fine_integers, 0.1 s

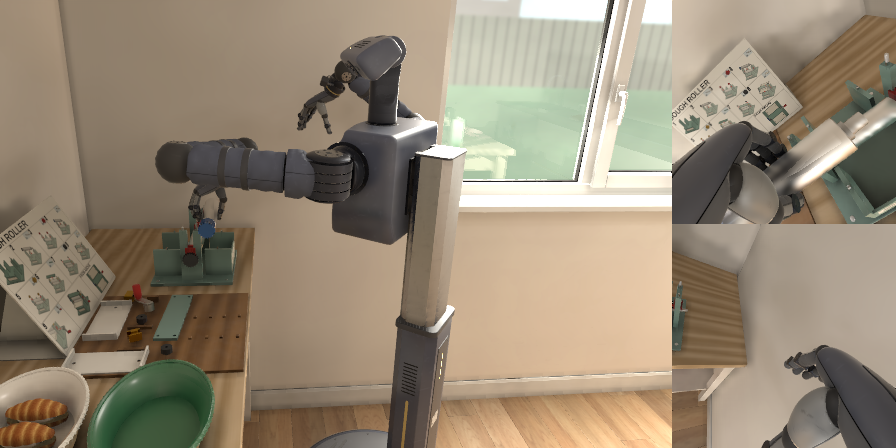R 456 -336 416, 0 0 -100, 100 0 0, 96, tips 15 -12 123, 21 106 124, 4 106 125, -13 107 122, -28 104 102. L 518 123 219, 0 1 -100, -82 -57 0, 33, tips 17 -22 124, 22 -71 125, 4 -70 125, -12 -71 122, -27 -69 109. Base. Camera -498 1188 731, 46 -82 -34, -86 -50 4
45626,-33600,41612,-22219,-22208,18,9600,1493,-1206,12305,2111,10566,12424,395,10633,12532,-1255,10669,12163,-2814,10436,10223,51793,12301,21905,-27794,14467,110,3342,1664,-2228,12425,2164,-7091,12513,422,-7050,12531,-1195,-7124,12155,-2705,-6912,10936,0,0,0

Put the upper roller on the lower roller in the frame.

45585,-33606,41752,-22222,-22209,5,9600,1492,-1200,12307,2112,10562,12425,393,10631,12533,-1256,10666,12164,-2815,10434,10224,55451,10165,23530,-27759,14529,82,1885,1596,-6742,10423,1993,-4551,11624,465,-5640,12036,-1121,-6432,11965,-2602,-6561,10894,-8,0,-1
